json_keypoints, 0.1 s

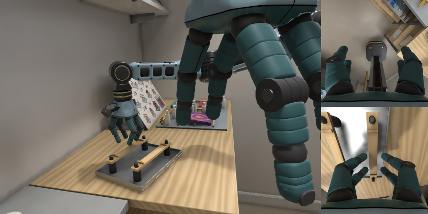R 497 -507 87, 0 -1 -100, 62 -78 1, 29, tips 18 -23 131, 19 22 131, -19 22 131, -19 -23 131. L 497 40 303, 0 0 -100, 0 -100 0, 112, tips 19 66 131, 19 -66 131, -19 -66 131, -19 66 131. Base. Camera 612 177 372, -32 -91 -26, -94 35 -6
{"right": {"points": [496.6, -505.1, 206.6, 481.4, -487.6, 86.3, 512.0, -526.2, 86.9], "thumb": [18.3, -23.0, 130.9], "index": [18.6, 22.5, 130.8], "middle": [-18.6, 22.5, 130.8], "ring": [-18.6, -22.8, 130.8]}, "left": {"points": [497.6, 39.6, 422.9, 497.4, -26.0, 302.8, 497.4, 105.7, 303.1], "thumb": [18.6, 66.1, 131.0], "index": [18.6, -66.1, 131.0], "middle": [-18.6, -66.1, 131.0], "ring": [-18.6, 66.1, 131.0]}, "base": [0.0, 0.0, 0.000]}

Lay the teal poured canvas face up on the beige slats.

{"right": {"points": [497.1, -505.0, 210.3, 481.6, -487.4, 90.0, 512.4, -526.2, 90.6], "thumb": [18.3, -23.6, 130.8], "index": [18.6, 22.6, 130.9], "middle": [-18.6, 22.2, 130.8], "ring": [-18.6, -22.6, 130.8]}, "left": {"points": [497.4, 39.5, 422.9, 497.3, -26.0, 302.8, 497.3, 105.7, 303.1]}, "base": [-0.1, 0.0, 0.000]}
